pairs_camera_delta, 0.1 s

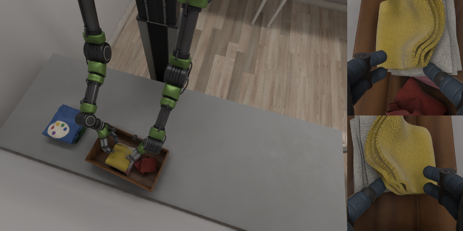R -351 188 945, 32 88 35, -22 43 -88, 45, tips 0 -32 145, 12 30 147, -12 30 147. L -238 227 931, -71 52 47, 27 -41 87, 45, tips 0 32 146, 12 -30 147, -12 -30 146. Base. Camera 1835, 1 -34 -94

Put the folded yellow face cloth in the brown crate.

R: position x=+0 y=-5 z=+2 rotation rx=+0.7 ry=+0.4 rz=-0.2 grip=-1 thumb thumb_x=+0 thumb_y=+0 thumb_z=+0 index index_x=+0 index_y=+0 index_z=+0 middle middle_x=+0 middle_y=+0 middle_z=+0 | L: position x=+5 y=-1 z=+0 rotation rx=+0.6 ry=+0.5 rz=+0.9 grip=-1 thumb thumb_x=+0 thumb_y=+0 thumb_z=+0 index index_x=+0 index_y=-1 index_z=+0 middle middle_x=+0 middle_y=+0 middle_z=+0 | base forward=+0 left=+0 turn_left=+0.0
